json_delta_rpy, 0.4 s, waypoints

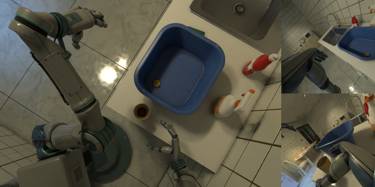R 474 92 142, -67 69 -26, 72 70 1, 93, tips 15 -7 122, 21 101 119, 4 103 123, -13 103 119, -29 100 99. L 353 479 380, 0 0 -100, -90 -43 0, 93, tips 15 10 122, 21 -103 119, 4 -105 123, -13 -106 119, -28 -102 98. Camera 437 173 1033, 3 11 -99, 96 -28 -1

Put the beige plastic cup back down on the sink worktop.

{"right": {"position": {"x": 0.3, "y": -2.3, "z": 5.0}, "rotation": {"roll": 0.0, "pitch": 0.1, "yaw": 0.3}, "thumb": {"thumb_x": 0.0, "thumb_y": -0.8, "thumb_z": 0.0}, "index": {"index_x": 0.1, "index_y": 0.0, "index_z": 0.0}, "middle": {"middle_x": 0.1, "middle_y": -0.3, "middle_z": -0.2}, "ring": {"ring_x": 0.1, "ring_y": 0.2, "ring_z": -0.1}, "little": {"little_x": -0.2, "little_y": -0.1, "little_z": -0.5}}, "left": {"position": {"x": 0.5, "y": 0.3, "z": -0.3}}}
